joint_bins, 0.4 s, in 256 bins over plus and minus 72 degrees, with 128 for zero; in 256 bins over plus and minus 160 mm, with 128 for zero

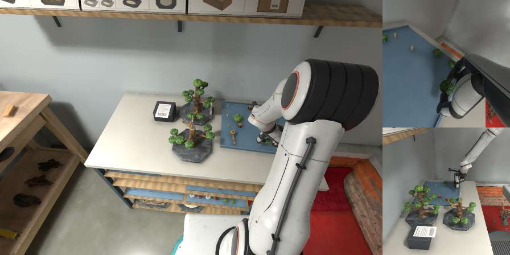R joints 14 25 120 -78 43 122, 561 -237 48, 13 1 -99, 5 -100 0, 22, tips 24 37 154, 24 97 156, 9 63 90, -14 60 80, -31 59 73. Torso joints 573. Base. Camera 19 157 786, 65 2 -76, 3 -100 0

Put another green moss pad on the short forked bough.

114 117 124 142 129 99 13 129 130 127 129 126 128 128 128 127 128 128 128 128 128 128 128 128 128 128
